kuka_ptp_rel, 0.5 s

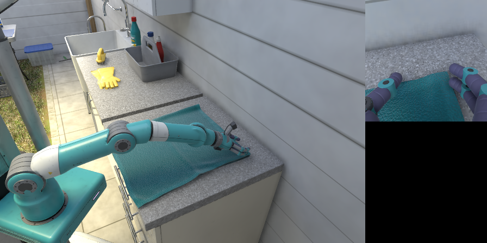R joints -37 70 40 -1 9 88, 660 448 912, 71 53 -46, 59 -81 -3, 56, tips 0 -36 122, 10 34 123, -10 34 123. Torso joints 490. Camera 671 -350 1578, -25 77 -58, 95 31 0

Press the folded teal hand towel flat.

PTP_REL {A1 0.34, A2 -7.19, A3 8.99, A4 -0.08, A5 -1.84, A6 1.13}
GRIP(55.4)
